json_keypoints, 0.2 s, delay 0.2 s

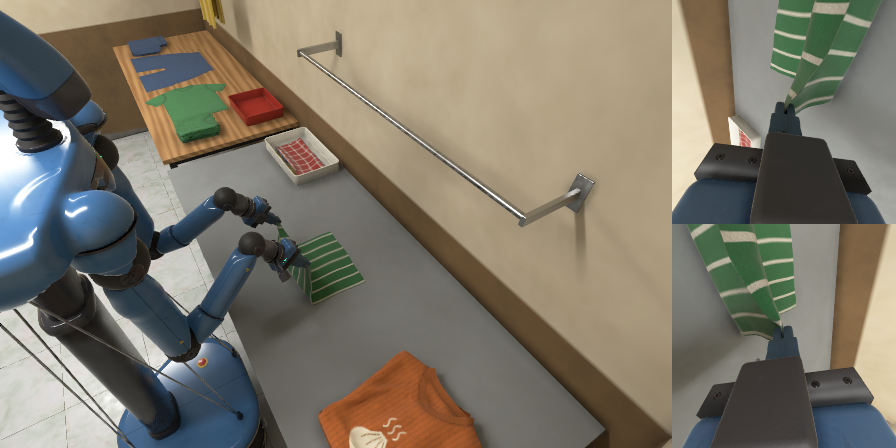R 516 -119 175, 67 0 -74, 74 1 67, 3. L 516 107 175, 67 -1 -74, -74 0 -67, 2. Base. Camera 208 -874 1133, 35 62 -70, 87 -50 -1
{"right": {"points": [435.3, -119.2, 264.2, 507.6, -118.8, 167.8, 524.3, -118.7, 183.0]}, "left": {"points": [435.2, 107.7, 263.8, 507.7, 106.8, 167.5, 523.9, 106.8, 182.2]}, "base": [0.0, 0.0, 0.000]}

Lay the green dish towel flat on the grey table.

{"right": {"points": [390.9, -118.6, 221.3, 454.4, -118.9, 119.0, 470.7, -118.9, 131.1]}, "left": {"points": [390.2, 106.3, 220.7, 454.3, 106.7, 118.8, 470.3, 106.7, 130.8]}, "base": [0.2, 0.0, 0.000]}
